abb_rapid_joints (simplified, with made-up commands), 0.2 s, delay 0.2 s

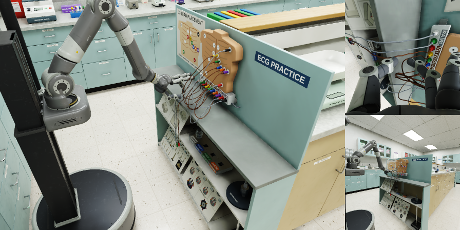R joints -12 36 0 125 39 -40 -1, 690 59 832, 78 -11 -62, 61 -9 78, 22, tips 0 -23 176, 30 121 160, 0 22 178, -30 125 156. Torso joints 685. Base. Camera 135 -1157 1580, 32 77 -56, 92 -39 -2
MoveAbsJ [-11.8,35.6,0.2,125.2,38.5,-39.7,-1.2], v10, fine, tool0;
g_MoveTo 21.7;
Set_thumb [0.0,-23.3,175.6];
Set_index [30.3,121.0,160.3];
Set_middle [0.0,21.8,178.2];
Set_ring [-30.3,124.9,156.3];
Set_torso [685.0];
Set_base [0.0,0.0,0.0];

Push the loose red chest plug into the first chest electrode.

MoveAbsJ [-11.2,39.4,0.4,122.4,37.6,-41.0,0.0], v80, fine, tool0;
g_MoveTo 21.9;
Set_thumb [0.0,-23.7,175.7];
Set_index [30.3,125.5,155.8];
Set_ring [-30.3,124.9,156.4];
